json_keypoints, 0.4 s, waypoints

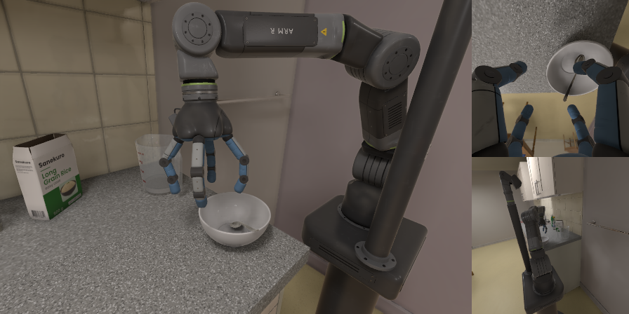R 163 509 1050, -17 2 -99, -69 -72 10, 99, tips 0 -58 147, 57 0 147, 0 57 147, -57 0 147. Camera -141 730 1253, 68 -64 -36, -67 -74 6
{"arm": {"points": [183.1, 506.5, 1168.1, 203.7, 551.5, 1043.7, 121.7, 466.6, 1056.1], "thumb": [0.0, -58.1, 146.5], "index": [56.9, -0.2, 146.6], "middle": [0.1, 56.7, 146.9], "ring": [-56.6, 0.1, 146.6]}}

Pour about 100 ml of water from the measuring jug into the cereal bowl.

{"arm": {"points": [232.5, 521.3, 1183.6, 258.8, 605.5, 1065.9, 183.2, 453.1, 1063.0], "thumb": [0.0, -84.7, 147.2], "index": [85.1, -0.2, 146.8], "middle": [0.1, 85.3, 147.1], "ring": [-85.4, 0.0, 146.8]}}
